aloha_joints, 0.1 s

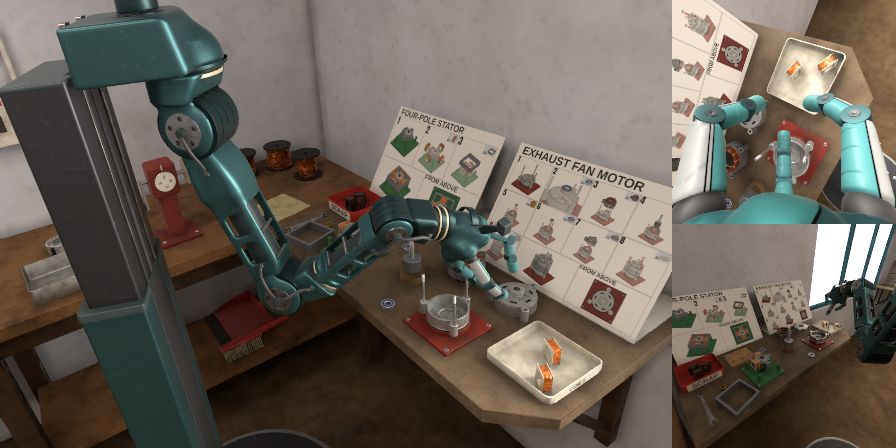R joints 26 12 122 29 -65 144, 553 -159 173, 56 -16 -81, -82 -22 -53, 52, tips 0 -34 153, 30 17 153, -29 17 153. Torso joints 680. Base. Camera 170 -848 732, 12 87 -49, 98 -19 -9
[0.450, 0.205, 2.128, 0.499, -1.135, 2.508, 0.35, 0.000, -0.034, 0.153, 0.030, 0.017, 0.153, -0.029, 0.017, 0.153, 0.680, 0.000, 0.000, 0.000]

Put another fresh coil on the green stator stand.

[0.536, 0.235, 1.939, 0.556, -0.920, 2.522, 0.35, 0.000, -0.034, 0.153, 0.030, 0.017, 0.153, -0.029, 0.017, 0.153, 0.680, 0.000, 0.000, 0.000]
